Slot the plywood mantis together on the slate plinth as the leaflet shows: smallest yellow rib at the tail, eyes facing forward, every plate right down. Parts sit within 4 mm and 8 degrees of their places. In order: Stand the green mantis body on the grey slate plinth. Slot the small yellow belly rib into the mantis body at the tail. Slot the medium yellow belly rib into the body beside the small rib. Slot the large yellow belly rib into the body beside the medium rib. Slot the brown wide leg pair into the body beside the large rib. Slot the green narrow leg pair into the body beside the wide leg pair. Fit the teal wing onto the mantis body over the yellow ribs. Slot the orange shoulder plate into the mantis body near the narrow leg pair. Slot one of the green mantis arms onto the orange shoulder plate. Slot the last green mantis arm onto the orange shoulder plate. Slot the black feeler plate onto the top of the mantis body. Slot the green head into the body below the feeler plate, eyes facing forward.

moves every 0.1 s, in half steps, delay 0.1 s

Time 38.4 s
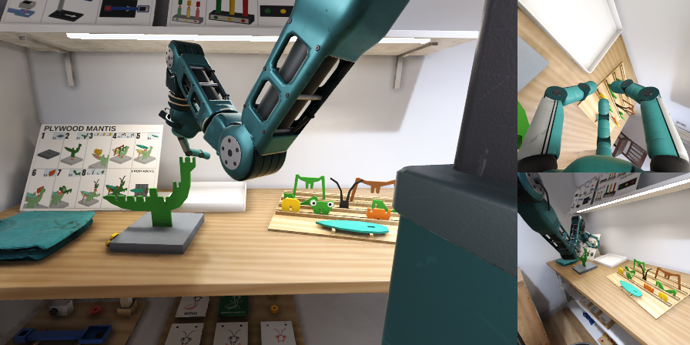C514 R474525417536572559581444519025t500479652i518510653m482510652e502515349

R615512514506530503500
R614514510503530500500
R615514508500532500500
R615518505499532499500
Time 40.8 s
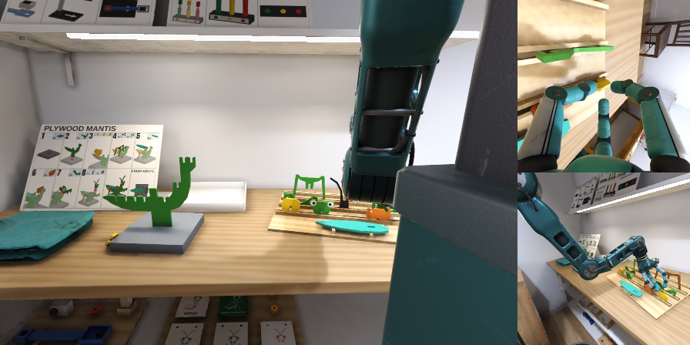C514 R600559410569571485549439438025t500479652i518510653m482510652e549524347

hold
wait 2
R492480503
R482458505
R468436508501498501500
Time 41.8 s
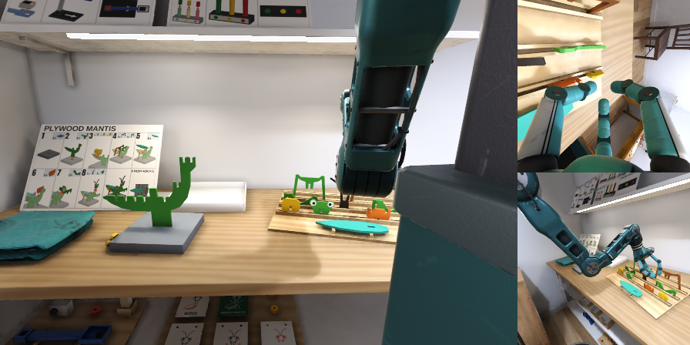C514 R590543412568573490553442438025t500479652i518511653m482510652e547522350

R396458507515480516500
R393464507519478518500
R393464510522476518500
R394466509522474518500
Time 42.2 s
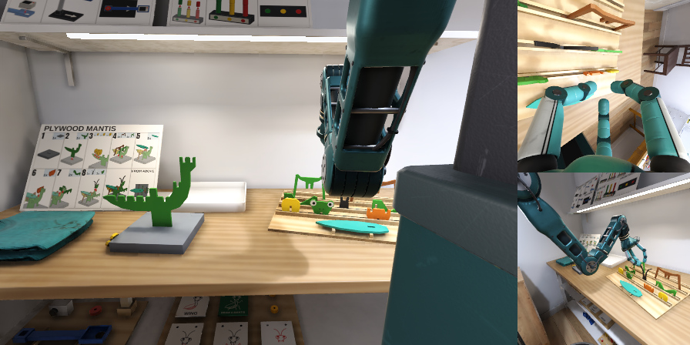C514 R568534415560580507567455440025t500479652i518511653m482510652e541523350

R391468503521474519500
R391470495518472519500
R391470489516470518500
R393472483513468518500
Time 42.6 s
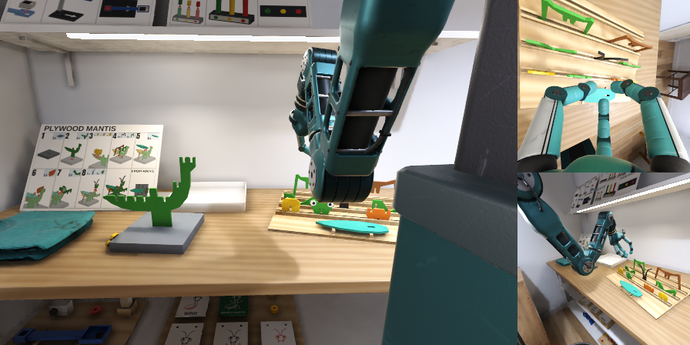C514 R545527416546584530582473449025t500479652i518511653m482510652e535524347

R393474477512466519500
R394474470509466519500
R394476468508466518500
R395480466505464515500
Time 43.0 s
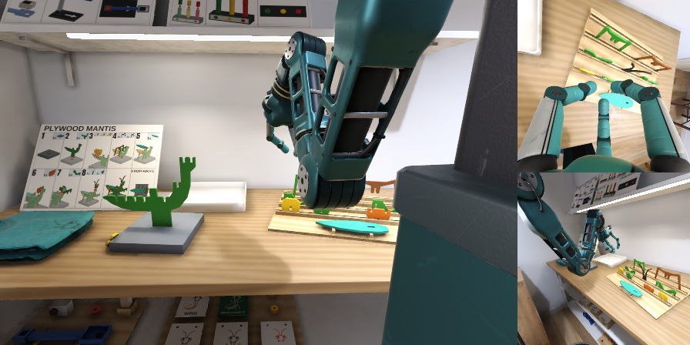C514 R522521412526585546594488468025t500479652i518511653m482510652e531525344

R397484465503462514500
R399486462500462511500
R401488460499462510500
R402492459498460509500
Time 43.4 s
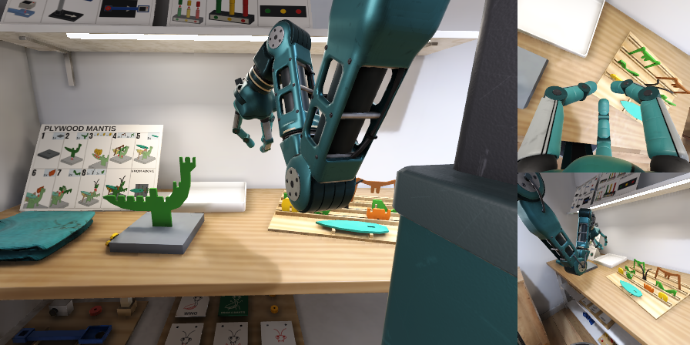C514 R500517405505585553600498494025t500479652i518511653m482510652e526526342

R403496457495460509500
R406500457493460507500
R409502457493460505500
R409504457493462505500
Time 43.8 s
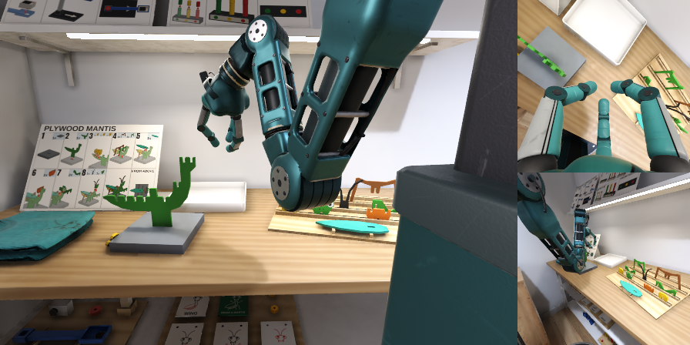C514 R480516396486586549598503522025t500479652i518511653m482510652e520525342

R405502459493464507500
R399500462493466513500
R398502463494466516500
R397510465492470517500
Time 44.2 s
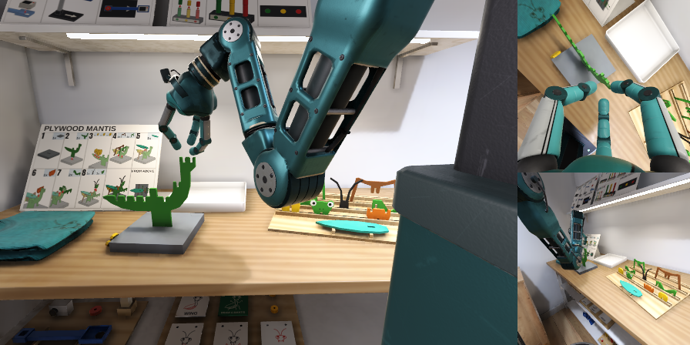C514 R459517387470587540588509546025t500479652i518511653m482510652e514523342

R397518465492472517500
R401536469494476516500
R411554475495482514500
R427576485495488512500
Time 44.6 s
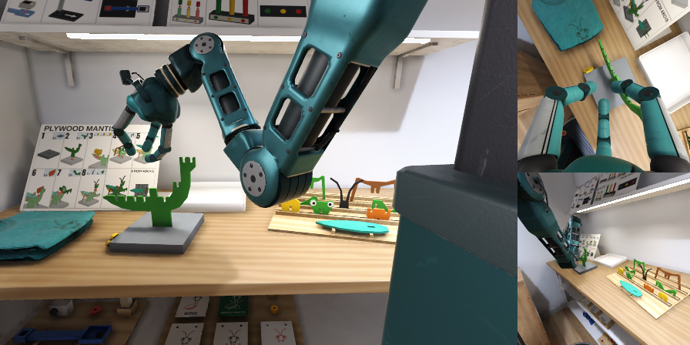C514 R437521380454584528576521562025t500479652i518511653m482510652e509522340

R440592494498492509500
R453604503499496504500
R465608509500498503500
R476600511
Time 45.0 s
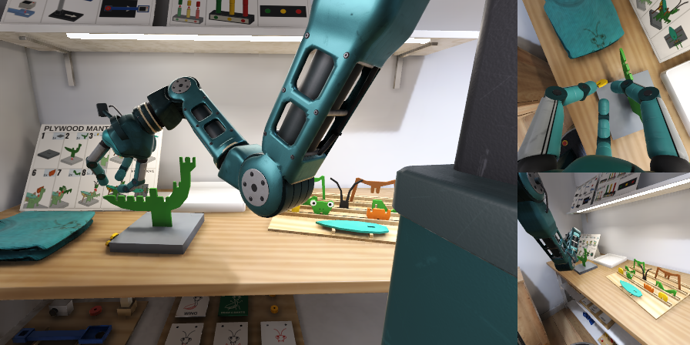C514 R424538378448583522570526566025t500479652i518511653m482510652e509524336

R486586509503500500500
R493566507
R496548504501502499500
R499526501
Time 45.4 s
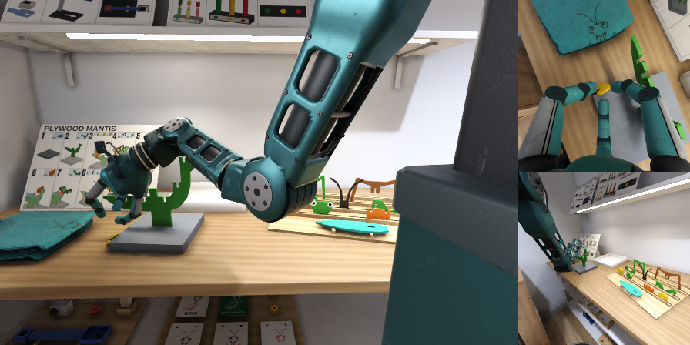C514 R420556380448582523570526566025t500479652i518511653m482510652e510525334

hold
hold
hold
R500510503
R500522506
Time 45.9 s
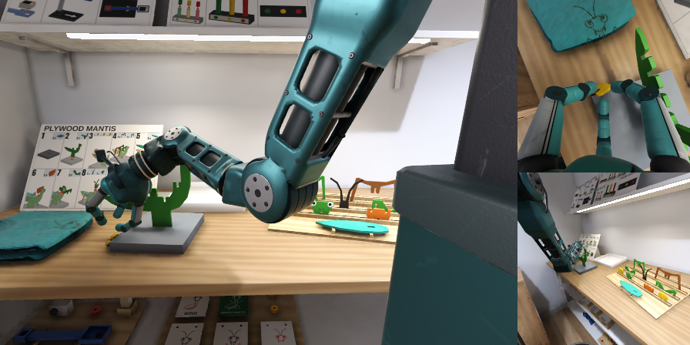C514 R420559380448582523571526566025t500479652i518511653m482510652e510525334

R497524506
R497520503
R494512500
R490504499
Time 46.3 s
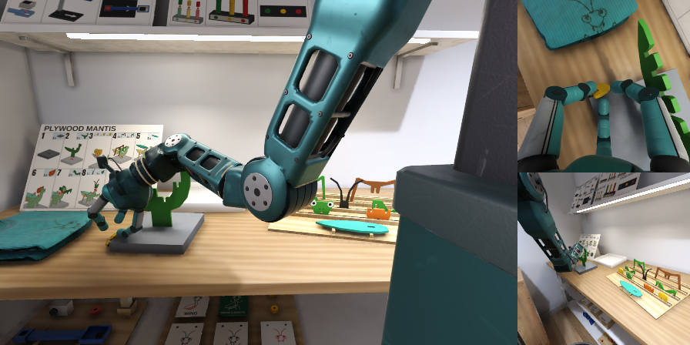C514 R419564381449582523571525566025t500479652i518511653m482510652e510525334

R486498501
R486498501
R483498501
R480498501
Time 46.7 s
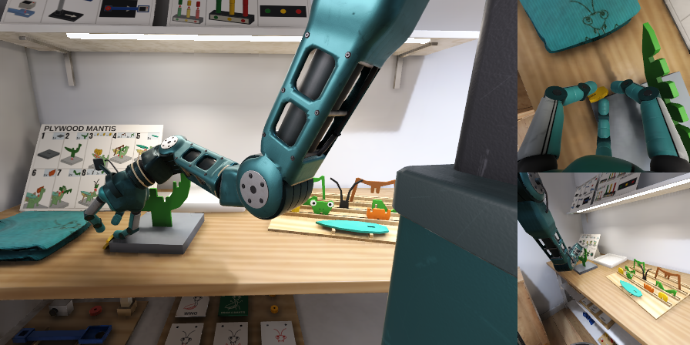C514 R417564381449583523571525566025t500479652i518511653m482510652e508524335

R479500499
R476500500
R477498501
R479496502
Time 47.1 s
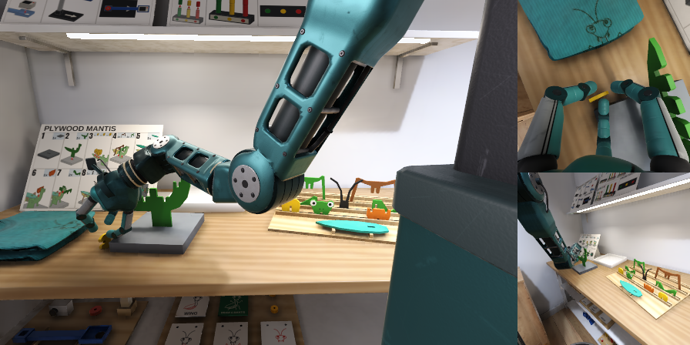C514 R412564381449583523571525566025t500479652i518511653m482510652e505522336

R483494501
R486486501
R492476500
R494464500
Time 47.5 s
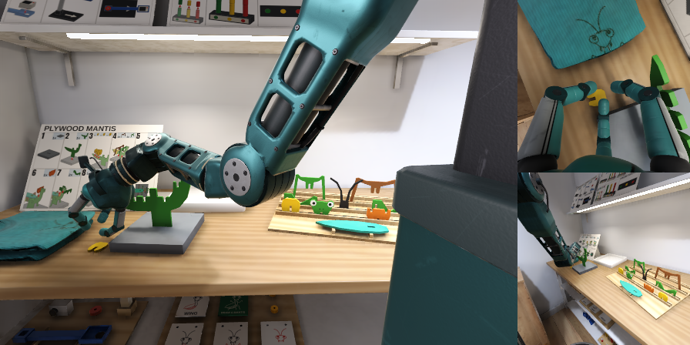C514 R409563381449583523571526566025t500479652i518511653m482510652e502520338

R497456500
R499450499
R500450500
R500458500
